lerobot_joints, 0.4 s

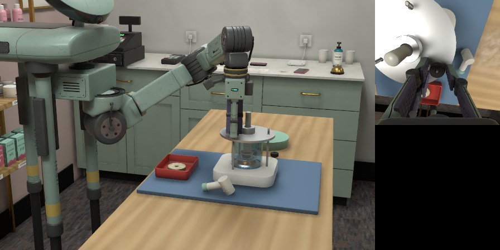R joints -44 115 67 98 60 108 107, 652 -93 166, 0 1 -100, 15 -99 -1, 31. Torso joints 603. Base. Camera 879 -1408 564, -25 93 -28, 96 26 0
{"j1.pos": -43.7, "j2.pos": 115.4, "j3.pos": 66.5, "j4.pos": 98.4, "j5.pos": 60.4, "j6.pos": 107.7, "j7.pos": 107.1, "grip.pos": 25, "t1.pos": 603.3, "forward.pos": 0.0, "left.pos": 0.0, "turn_left.pos": 0.0}

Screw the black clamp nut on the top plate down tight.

{"j1.pos": -45.5, "j2.pos": 118.8, "j3.pos": 68.9, "j4.pos": 98.4, "j5.pos": 57.8, "j6.pos": 104.4, "j7.pos": 57.0, "grip.pos": 25, "t1.pos": 603.5, "forward.pos": 0.0, "left.pos": 0.0, "turn_left.pos": 0.0}
